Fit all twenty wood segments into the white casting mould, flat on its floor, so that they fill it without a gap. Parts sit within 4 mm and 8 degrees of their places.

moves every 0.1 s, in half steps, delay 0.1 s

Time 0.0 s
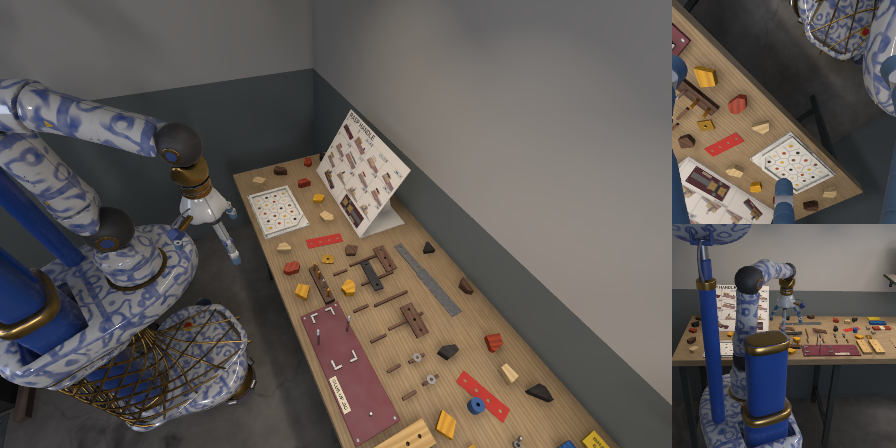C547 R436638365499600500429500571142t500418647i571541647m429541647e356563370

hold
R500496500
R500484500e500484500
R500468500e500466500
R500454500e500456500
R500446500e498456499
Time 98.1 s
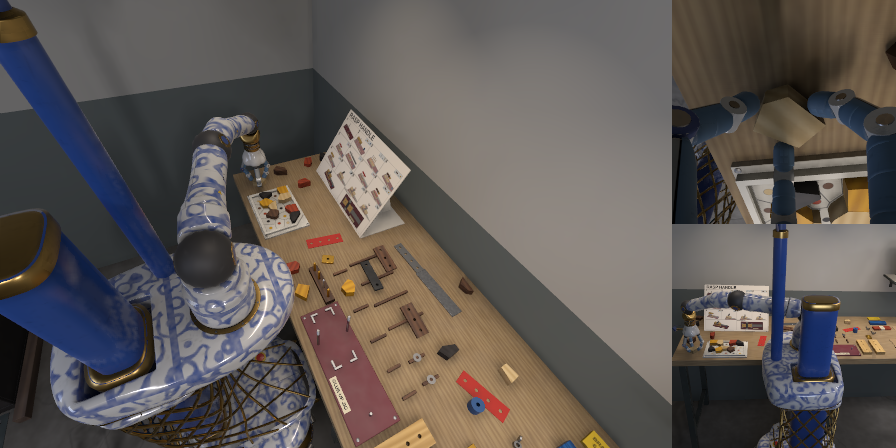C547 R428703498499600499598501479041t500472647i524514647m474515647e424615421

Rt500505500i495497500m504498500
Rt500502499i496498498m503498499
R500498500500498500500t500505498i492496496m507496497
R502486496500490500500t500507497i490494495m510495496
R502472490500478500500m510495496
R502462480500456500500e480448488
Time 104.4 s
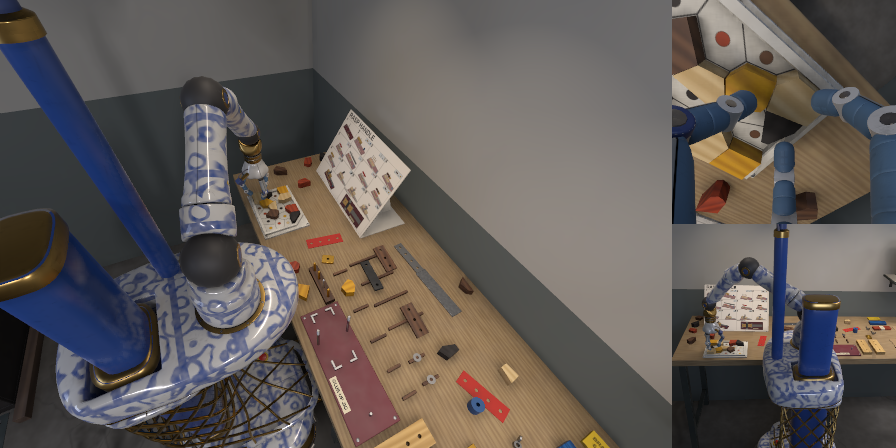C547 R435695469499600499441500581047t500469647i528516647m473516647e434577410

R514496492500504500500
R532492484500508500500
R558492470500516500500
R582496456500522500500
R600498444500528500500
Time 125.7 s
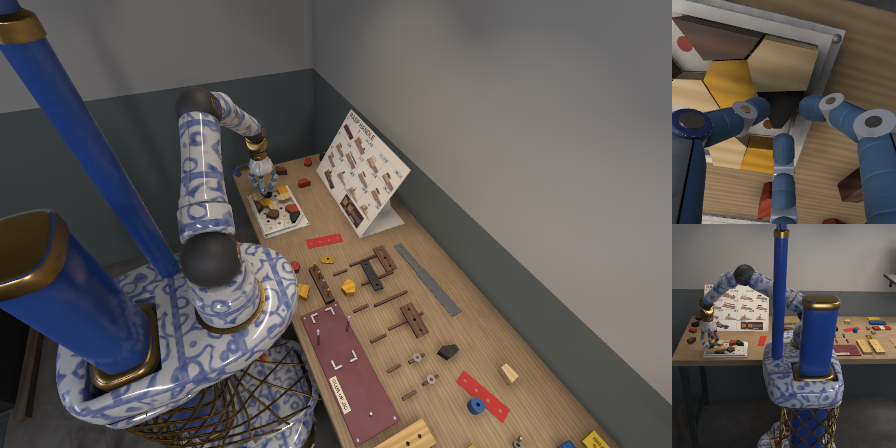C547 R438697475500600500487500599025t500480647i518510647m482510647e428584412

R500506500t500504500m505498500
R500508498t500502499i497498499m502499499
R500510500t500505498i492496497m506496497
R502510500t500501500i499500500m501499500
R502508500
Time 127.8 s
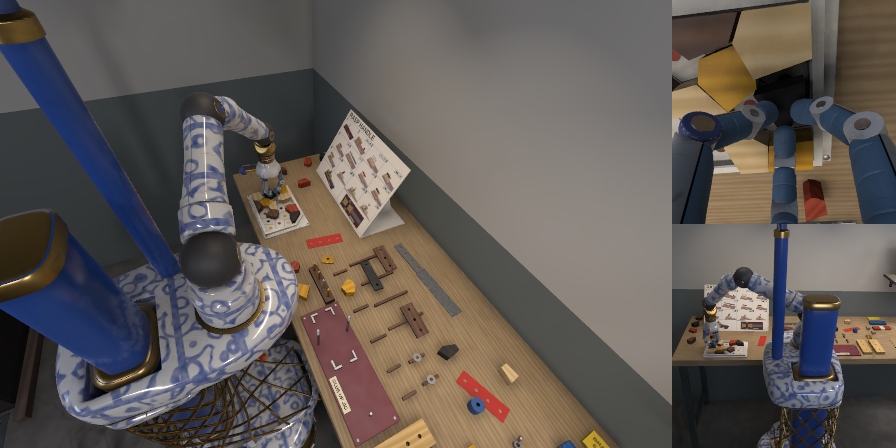C547 R445700476499600499524501597013t500486647i514507647m489507647e428588414

hold
Rt500497501i499501501
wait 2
R504508500
R506508502m497501501
R508506504i499502500
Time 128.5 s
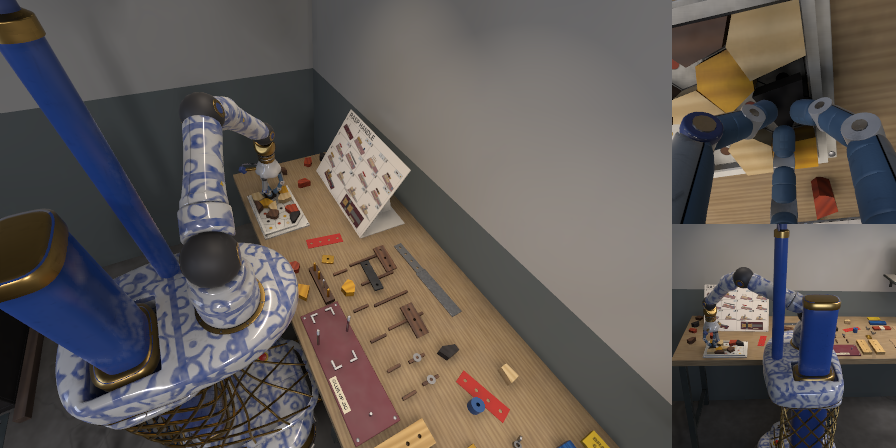C547 R445700476499600500527501596012t500485647i512507647m488507647e428588414

R508506504
R508506504
R506506504
R504506502t500499500i501500500m498501500
hold
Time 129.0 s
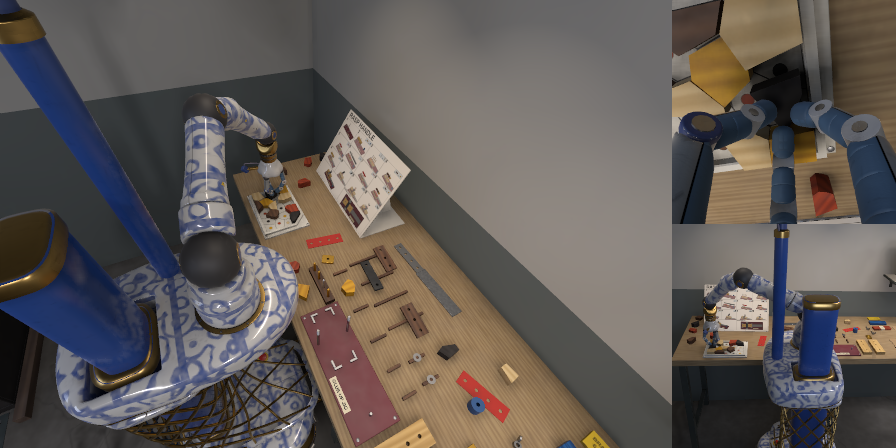C547 R446700477499600499527501596013t500485647i511508647m487507647e429588415

hold
hold
Rt500500501i502500500m499501501
R502502500t500495501i506502500m495504501
R502494500500502500500t500488500i512505500m489507500
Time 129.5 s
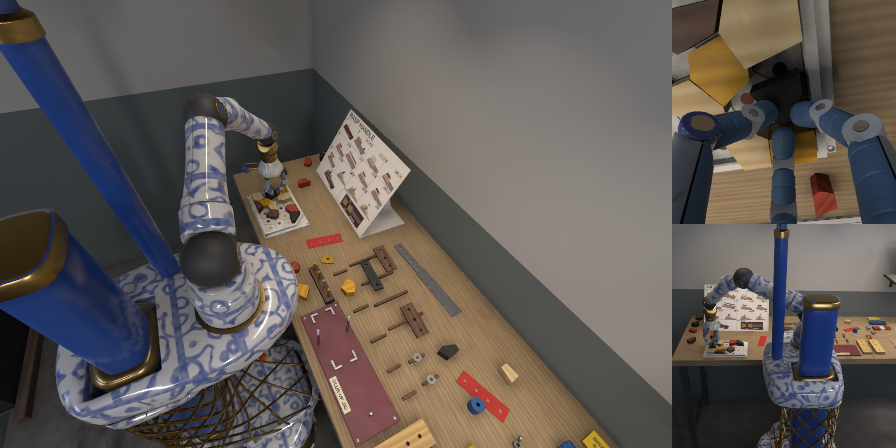C547 R447700477499600499527501596015t500485647i513508646m486507647e429589415

R500486500500494500500t500486500i509504500m488508500
R496484498500470500500t500493499i505503500m489507500
R494490496500446500500t500499500i501501500m497502500
R492496496500426500500t500503500m502498500
R492498496500416500500m504497500e512490498
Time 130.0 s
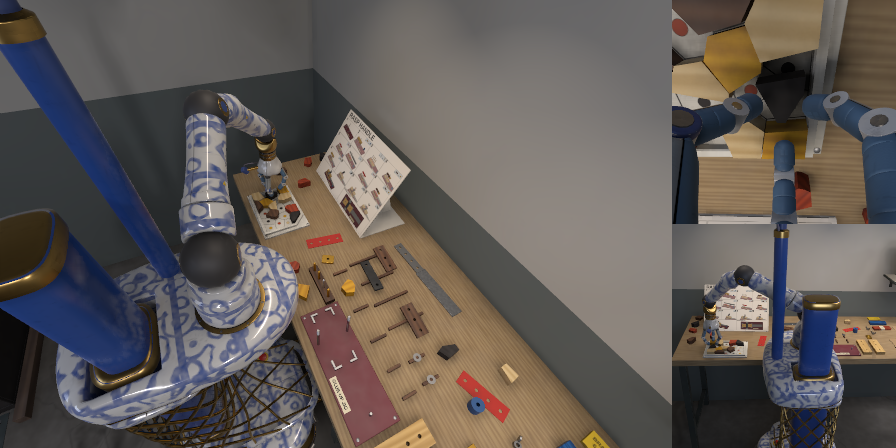C547 R446697477499600499499501600037t500474646i521512646m475515646e431586414

R492500494500412500500
R492504494500414500500
R494508496500424500500
R498510500502442500500
R500512500502470500500
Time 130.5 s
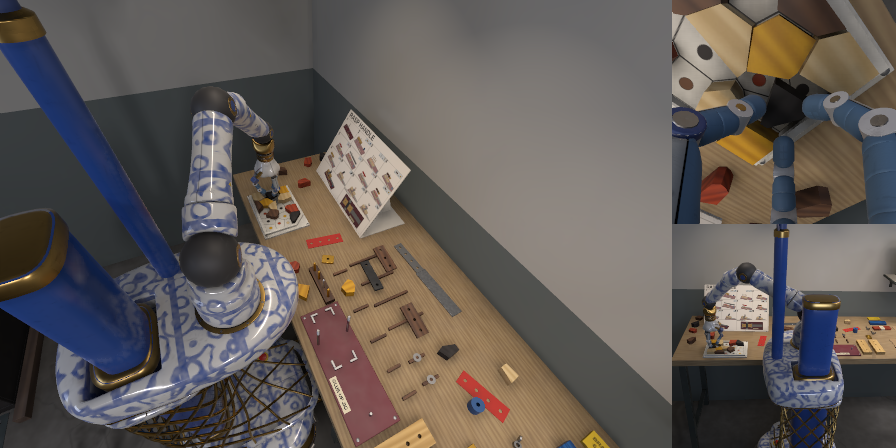C547 R444699476499600499428500569033t500476646i521512646m479512646e436584414

R500512498
R500510500
R500506500
R504502502
R504500504
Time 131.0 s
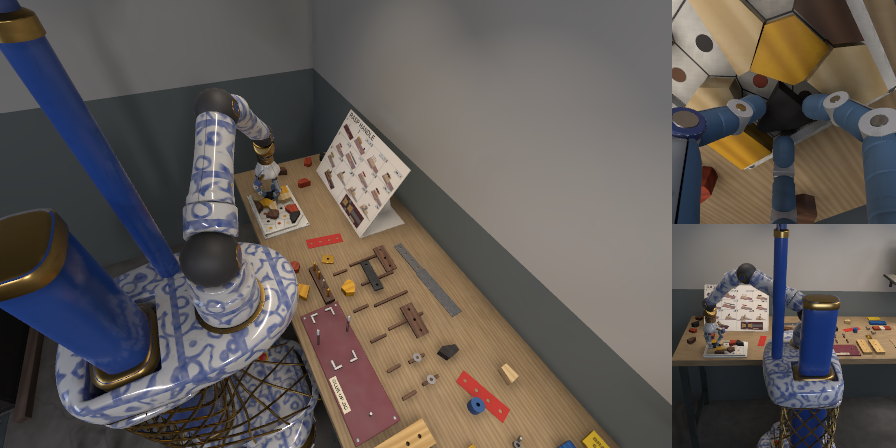C547 R444701476499600500425500566033t500476646i521512646m479512646e437585414

R506500504
R504500504
hold
hold
hold
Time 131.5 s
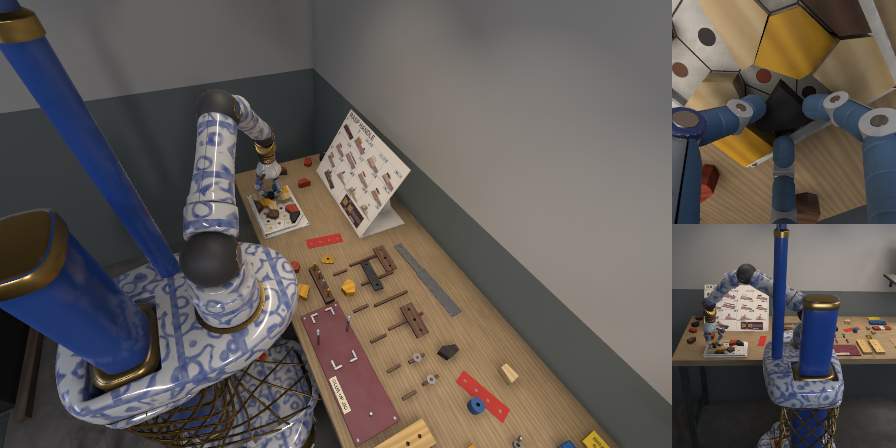C547 R445701477499600500425500567033t500476646i521512646m479512646e437586415

R500500496498506500500
R498502494498510498500
R498504496
R498506498500502500500
hold
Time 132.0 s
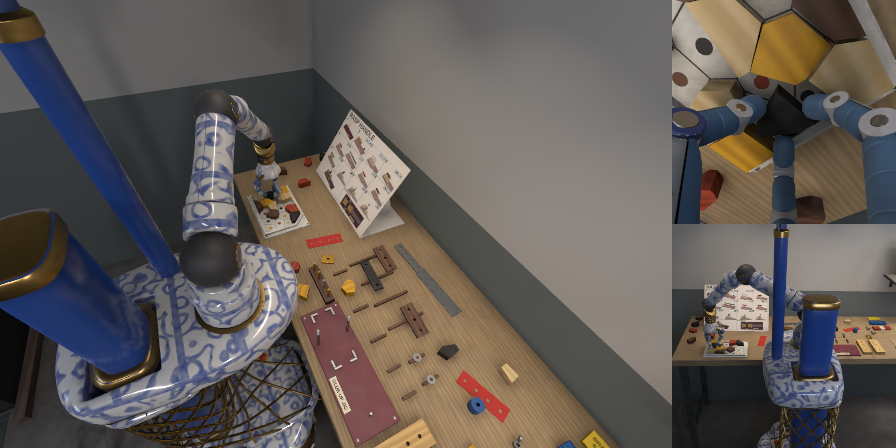C547 R444702476500600499429501570032t500476646i521512646m479512646e436586415

hold
hold
Rt500505500i497498500m504498500
hold
Rt500505500i497498500
Rt500501499i499499499m501499499
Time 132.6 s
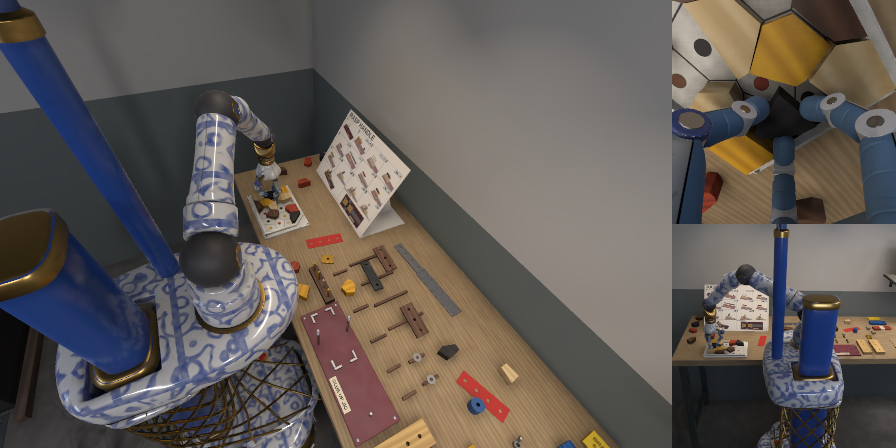C547 R444702476500600499429501570027t500479647i519511647m481511647e437586415

Rt500504498i495497498m506497498
hold
Ri495497498
hold
Rm505497497
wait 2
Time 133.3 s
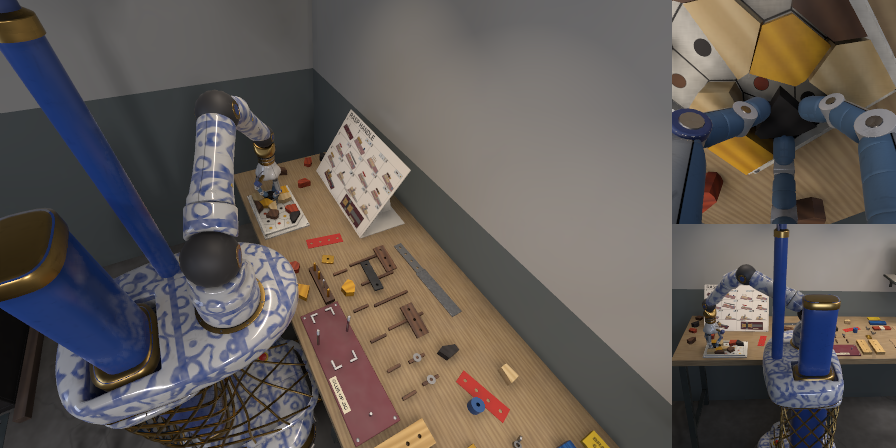C547 R444702476500600499429501570026t500480646i519511646m481511647e436586415

R500494498500502500500t500507497i492496496m508495496
R500490498500506500500i491496496m509494496
R500488496502514500500
R500488494500524500500
R502490494500542500500
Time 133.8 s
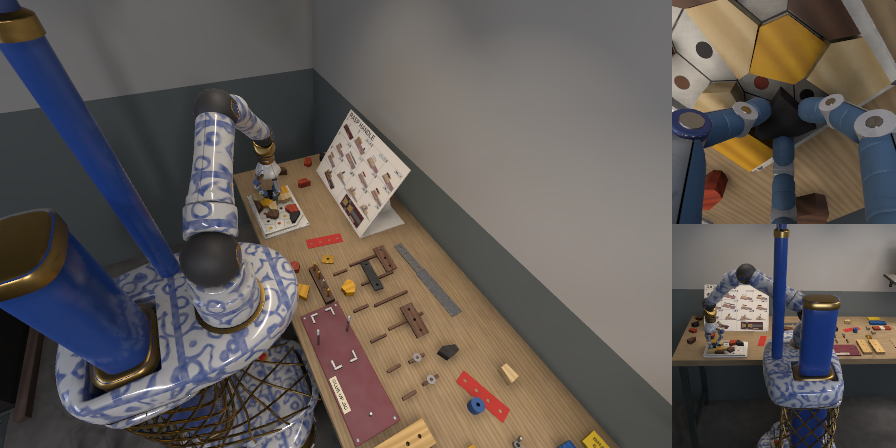C547 R444701475500600499432500574025t500480646i518511646m481510646e436585414

R502494494500560500500m510495496e478500496
R502498496500572500500
R500500496500576500500
R500500496500578500500
R498500496500578500500
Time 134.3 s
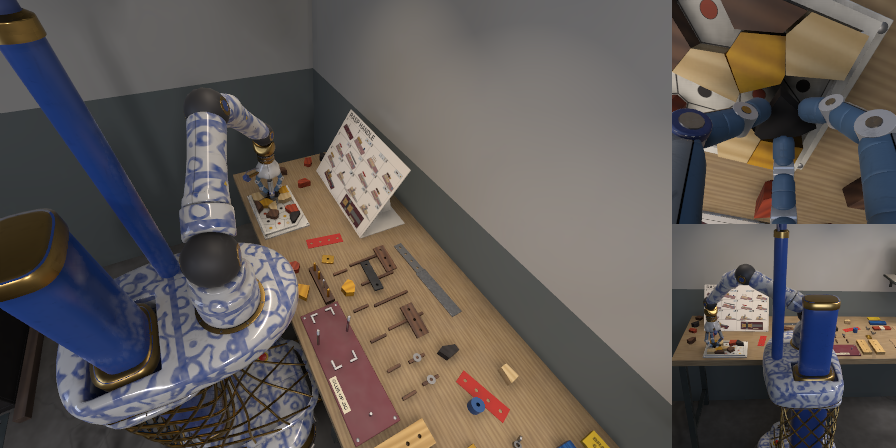C547 R445699474500600499489501599025t500480646i518511646m481510646e430585413

R498500498500578500500e472510500
R500500502500578500500
R500500508500576500500
R500500512500570500500
R496502514500556500500
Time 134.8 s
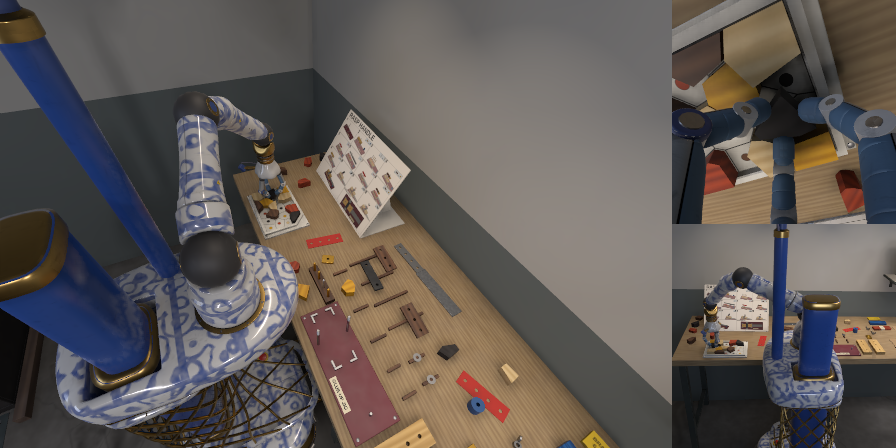C547 R445699474500600499552501585025t500480646i518511646m481510646e425587413

R496502512500540500500
R498504508500524500500
R500504504502510500500
R500502502
R500500500500500500500
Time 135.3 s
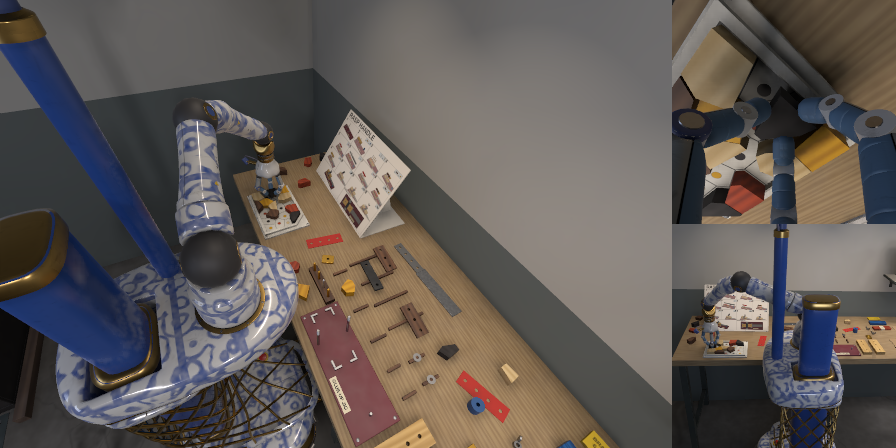C547 R444700477500600499577501564025t500480646i518511646m481510646e423591414

hold
hold
R498504502500498500500t500505498i494496497m507496497
R496508502500496500500t500502499i498499499m503499499
R496508502t500499500i501500500m499500500
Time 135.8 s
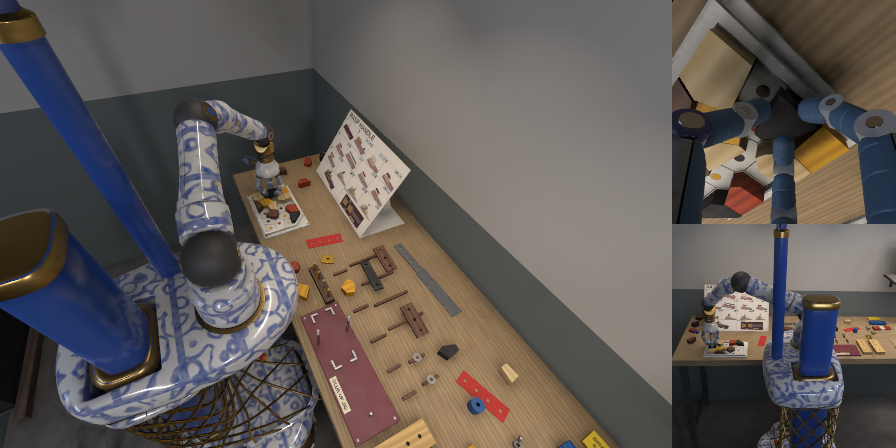C547 R444701477500600499577501564025t500480646i518511646m481510646e423592415

R500504500t500499500i501501500m499501500
Rt500498500i501501500m498501500
Ri501501500
R500496500
R498492500t500498500
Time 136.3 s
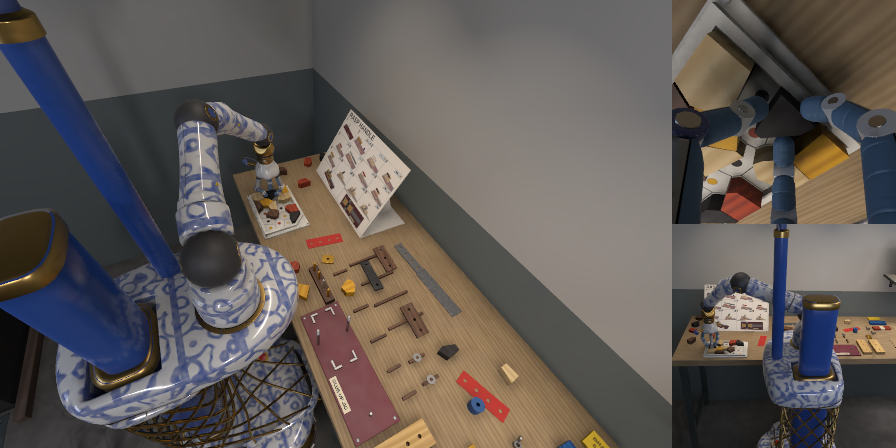C547 R444702478500600499576501565030t500478646i520512646m479512646e423592415

R498486500502500502500i501500500
R498482500502502506500t500498500
R498482502506504516500e520480496
R496484504508506524500
R494488502510506526500i501501500
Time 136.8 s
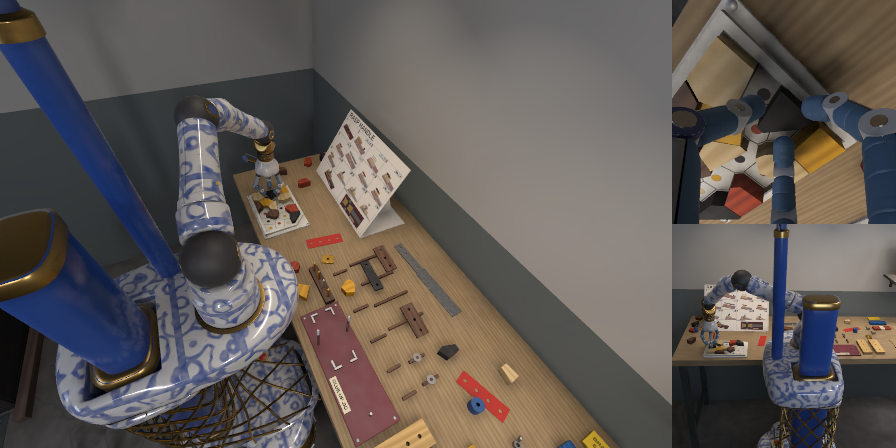C547 R443699478494600502577504564033t500475646i521512646m479512646e425589414

R494492504510506522500
R498496502506504514500
R500498500
hold
hold
